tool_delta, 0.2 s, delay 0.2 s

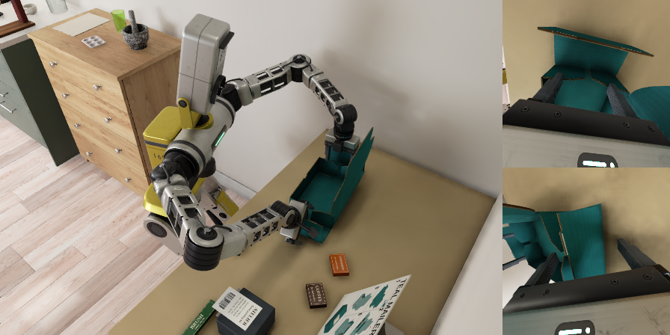R 143 1033 842, 41 79 45, -36 59 -72, 110. L 295 997 1109, 1 100 0, 84 -1 -54, 82. Base. Camera 1082, -2 68 74, 100 3 0

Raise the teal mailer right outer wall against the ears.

R504455504509501500500 L501499510502500500501 B500500500
